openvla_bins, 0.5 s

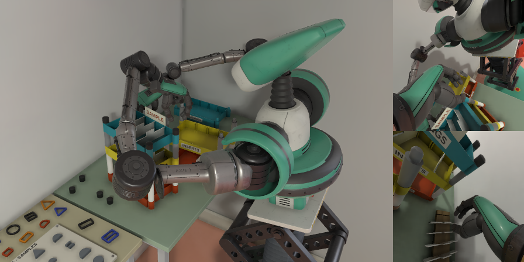R -201 -48 1617, -18 76 63, -82 23 -52, 20, tips 15 30 125, 24 65 125, 6 65 126, -10 40 66, -21 39 60. L -57 -45 1245, 4 81 59, -91 27 -32, 24, tips 15 -28 124, 24 -66 125, 6 -66 125, -10 -40 66, -21 -40 59. Base. Camera 978, 3 -84 -53

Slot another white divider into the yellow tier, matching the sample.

100 156 156 138 73 89 52 128 128 128 128 128 128 128 128 128 128 128 128 128 128 128 128 128 128 128 128 128 62 128 128 128 128 128 128 128 128 128 128 128 128 128 128 128 128 128 128
